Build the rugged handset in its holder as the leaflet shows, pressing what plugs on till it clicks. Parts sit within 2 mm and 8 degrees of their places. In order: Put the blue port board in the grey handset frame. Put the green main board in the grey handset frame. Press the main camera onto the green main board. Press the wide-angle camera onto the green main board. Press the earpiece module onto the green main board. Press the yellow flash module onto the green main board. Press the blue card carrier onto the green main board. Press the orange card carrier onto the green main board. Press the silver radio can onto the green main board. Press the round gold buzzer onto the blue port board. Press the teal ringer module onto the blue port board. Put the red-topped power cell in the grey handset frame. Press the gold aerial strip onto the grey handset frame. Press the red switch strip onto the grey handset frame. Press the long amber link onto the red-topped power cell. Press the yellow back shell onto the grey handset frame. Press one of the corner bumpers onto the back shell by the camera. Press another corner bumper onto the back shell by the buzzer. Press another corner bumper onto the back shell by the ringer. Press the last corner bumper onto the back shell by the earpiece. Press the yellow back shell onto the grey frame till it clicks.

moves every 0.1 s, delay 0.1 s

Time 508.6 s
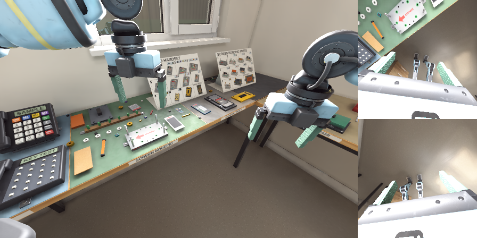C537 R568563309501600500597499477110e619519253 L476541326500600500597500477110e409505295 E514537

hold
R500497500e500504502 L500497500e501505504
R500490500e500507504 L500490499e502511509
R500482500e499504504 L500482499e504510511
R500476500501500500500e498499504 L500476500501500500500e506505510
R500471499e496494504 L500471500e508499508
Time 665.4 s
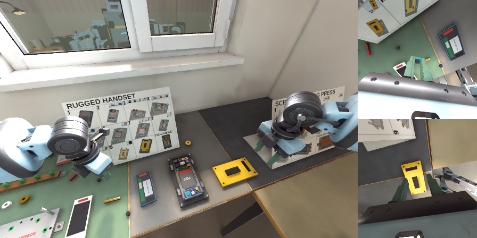C541 R579599313500600500531500405048e638538263 L441608299500600500590500456015e374551262 E497541

L565500492500523500500e545505542
L565500492500523499500e550502539
L565500493500523499500e554502535
L565500492500523499500e559503531
L565499492500523500500e562502526
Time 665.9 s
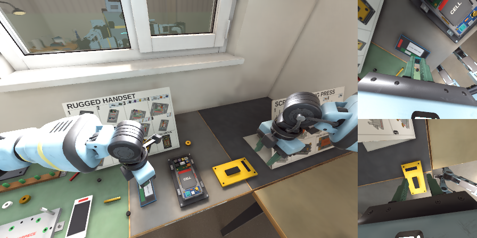C541 R579600313500600500531500405048e638538263 L476609296500600500562500422015e400554285 E497541

L563501492500521500500e562502520
L559505493500518499500e558503514
L543515495501511499500
L526523497501504499500
L511525499
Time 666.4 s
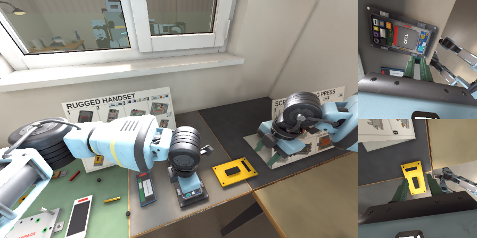C541 R579600313500600500531500405048e637538263 L507611292500600500532500405015e430555294 E497541

L503521499
L500512500500500500500
hold
hold
hold
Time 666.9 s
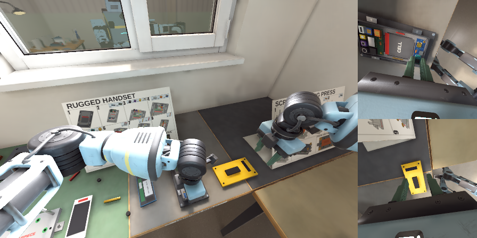C541 R579600313500600500531500405048e638538263 L510620292500600500531500405015e434561294 E497541

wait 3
L500503499
L499507498
L499508499
L500506500
L500504500
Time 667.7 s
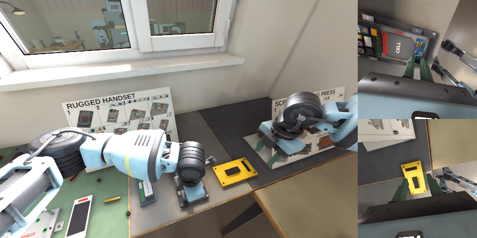C541 R579600313500600500531500405048e638538263 L510622292500600500531500405015e433562293 E497541

L500504500
L500505500
L500507500
L500510500
L500514500
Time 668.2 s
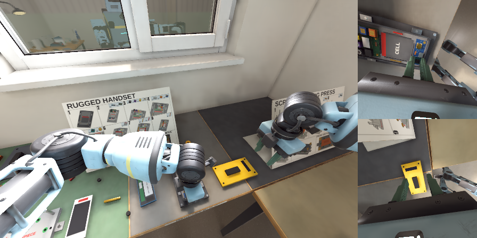C541 R579600313500600500531500405048e638538263 L510624292500600500531500405015e434563293 E497541

L499515500
L499515500
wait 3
L499509500
L499503500
L499500500
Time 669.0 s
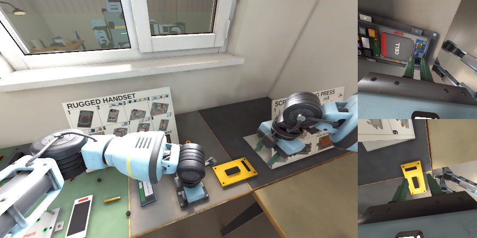C541 R579600313500600500531500405048e638538263 L510624292500600500531500405015e434563293 E497541

L499498500
L500497500
hold
hold
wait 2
L499501500
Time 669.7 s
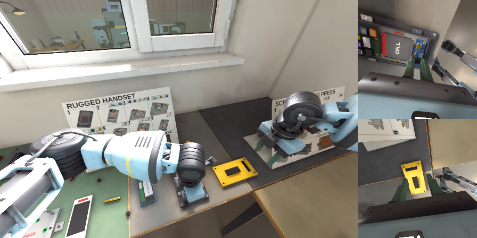C541 R579599313500600500531500405048e638538263 L510623292500600500531500405015e434563293 E497541

L499502500500500500510
L499502500500500500506
L500501500
hold
L501499500
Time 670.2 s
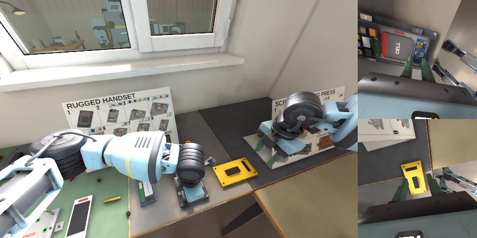C541 R579600313500600500531500405048e638538263 L510624292500600500531500405021e433563293 E497541

L500493500
L500485500500500500504
L500476500e500484503
L500467500500500500504
L499455500500498500500
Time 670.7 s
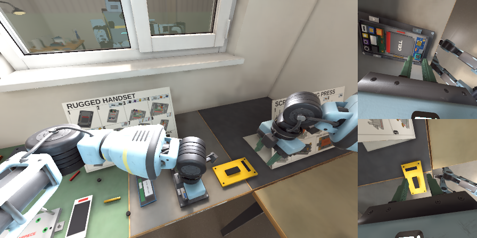C541 R579600314500600500531500405048e638538263 L510616292500600500532500405029e433560294 E497541

L496445500500494500504
L484443500500489500500
L469449500499484500504e472471498
L452466501499481500500
L440483501500481501504
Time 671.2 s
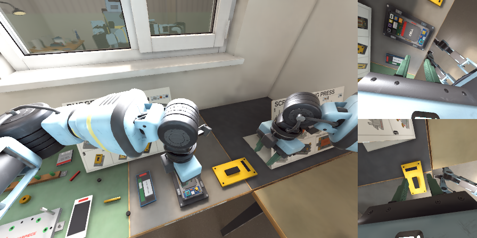C541 R579600314500600500531500405048e637538263 L501589292501600501549500413037e426546295 E497541

L434495501500481501500
L432499501499481500504
L432501500499480500500
L432501500499480501504e441499459
L433501503500481501500e446497454
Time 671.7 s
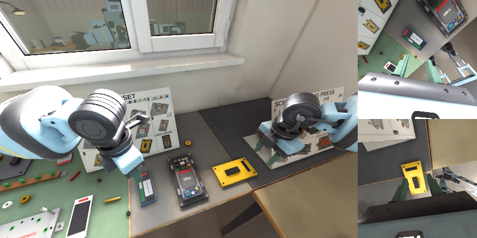C541 R579600314500600500531500405048e638538263 L465586292501600500577500436049e393545281 E497541

L434501506500481501504e452498451
L434500512500481500500
L436501518500481500504
L438501525500481501500
L440500530499482501504
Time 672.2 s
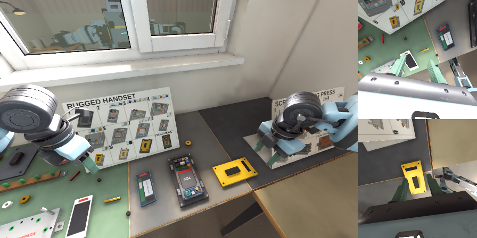C541 R579600313500600500531500405048e638538263 L430586298501600501594499467057e369544255 E497541

L441500533500482501500
L441501533500481501504e494497488
L441501533500481501500
L442500534501481501504
L442501534501481501500
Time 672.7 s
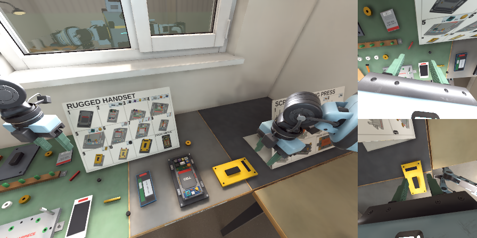C541 R579600313500600500531500405048e638538263 L398586314501600500600499502069e364543246 E497541

L444504533500481501504
L448513530500482501500
L457525526501483501504
L471542518501484501500e506509510
L485554511500486501504
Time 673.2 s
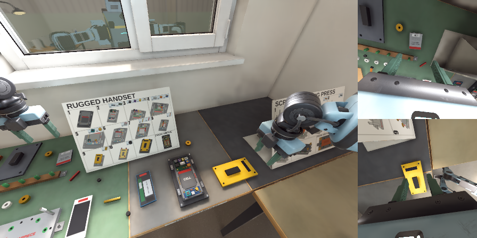C541 R579600313500600500531500405048e638538263 L370593329501600500594499535077e367545252 E497541

L495554505500491501500
L500547502
L501535501501500500500
L501526500
L501513500
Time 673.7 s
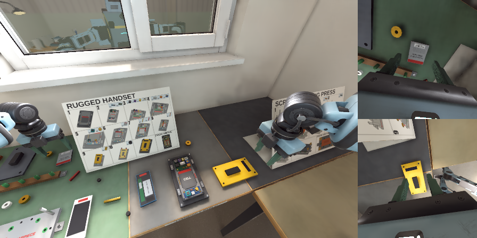C541 R579600313500600500531500405048e638538263 L368617331500600500589500545081e369553255 E497541

hold
L500500501
L500500500
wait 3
L500509500500500500486
L500518499
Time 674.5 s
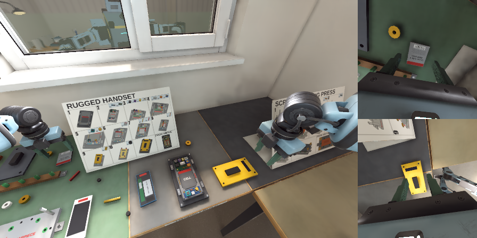C541 R579600313500600500531500405048e638538263 L368620331500600500589500545081e370554255 E497541

L501521499
L501517500
L501510500
L500503500500500500460
L499500500500500500460
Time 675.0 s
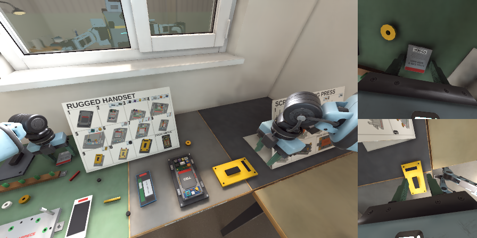C541 R579600313500600500531500405048e638538263 L368628331500600500589500545067e371558255 E497541

L500500500500500500460
L500500500500500500490
L500500500500500500490
L500500500500500500490
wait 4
L499492500
L499484500
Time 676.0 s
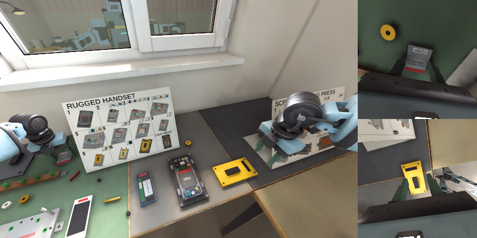C541 R579600313500600500531500405048e638538263 L368628330500600500589500545055e371558255 E497541

L499474500e496487497
L500467500500501500500e496484497
L500454501500503500500
L502444499500508500500
L507439495500518500500
